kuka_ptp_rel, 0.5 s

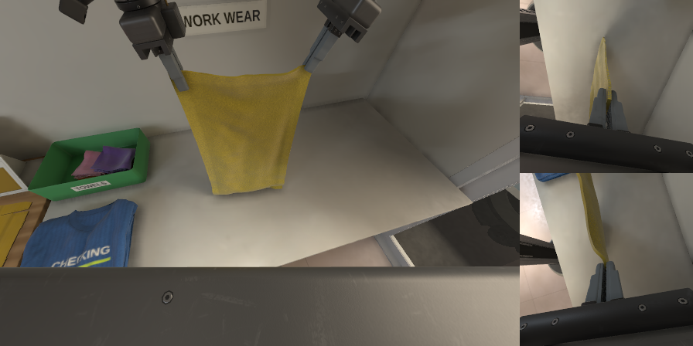R joints 137 25 -116 93 -52 51 -106, 521 -108 492, -3 43 -90, 98 17 5, 3. L joints 142 24 -111 105 -72 43 91, 473 159 478, 6 -10 -99, 98 17 5, 4. Torso joints 764. Base. Head 0 56. Camera 122 0 668, 56 0 -83, 0 -100 0

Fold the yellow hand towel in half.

R: PTP_REL {A1 -0.04, A2 -0.01, A3 -0.06, A4 -0.09, A5 0.01, A6 0.04, A7 -0.09}
R: GRIP(5.6)
L: PTP_REL {A1 -0.04, A2 -0.09, A3 -0.05, A4 -0.12, A5 0.00, A6 0.01, A7 -0.06}
L: GRIP(5.4)
